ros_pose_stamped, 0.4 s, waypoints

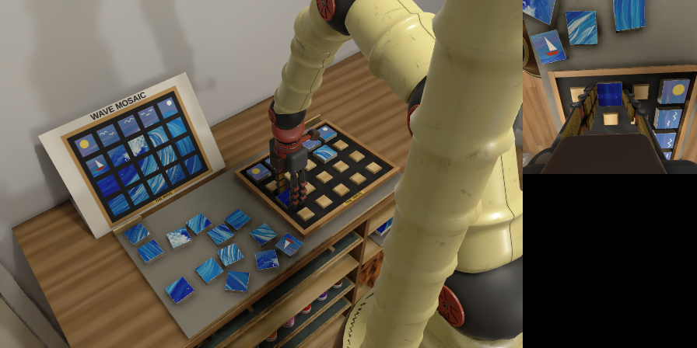R 599 40 51, 0 -1 -100, 95 32 0, 50. Base. Camera -160 341 940, 68 -20 -70, -33 -94 -5
pose: {position: {x: 0.5990, y: 0.0396, z: 0.0513}, orientation: {x: 0.582, y: 0.813, z: -0.003, w: 0.004}}
gripper: {position: 0.0503}
base: {forward: 0.0000, left: 0.0000, turn_left: 0.000}

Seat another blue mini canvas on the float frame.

pose: {position: {x: 0.5995, y: 0.0396, z: 0.0499}, orientation: {x: 0.582, y: 0.813, z: -0.004, w: 0.001}}
gripper: {position: 0.0653}
base: {forward: 0.0000, left: -0.0001, turn_left: 0.000}
